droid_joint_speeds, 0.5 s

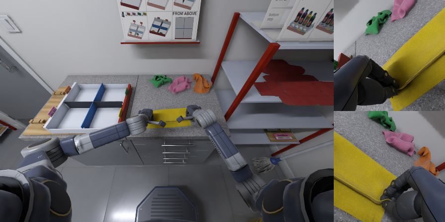R joints 47 23 -71 98 5 -63 25, 531 -133 26, 13 1 -99, 99 10 13, 0, tips 15 42 124, 23 49 124, 5 49 124, -10 43 56, -22 42 51. L joints 45 54 -105 101 10 -65 71, 505 97 25, 13 -1 -99, -99 7 -13, 0, tips 18 -44 125, 26 -51 126, 6 -43 122, -10 -43 56, -22 -42 51. Torso joints 651. Base. Head 0 52. Camera 109 0 635, 61 0 -79, 0 -100 0

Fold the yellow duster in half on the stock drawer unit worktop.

[0.11, -0.11, -0.06, 0.09, -0.06, -0.02, -0.07, 1.00, 0.000, 0.000, 0.000, 0.000, 0.000, 0.000, 0.000, 0.000, 0.000, 0.000, 0.000, 0.000, 0.000, 0.000, 0.000, 0.04, -0.02, -0.04, 0.06, -0.04, -0.03, 0.01, 1.00, 0.000, 0.000, 0.000, 0.000, 0.000, 0.000, 0.000, 0.000, 0.000, 0.000, 0.000, 0.000, 0.000, 0.000, 0.000, 0.000, 0.000, 0.000, 0.000, 0.00, 0.00]
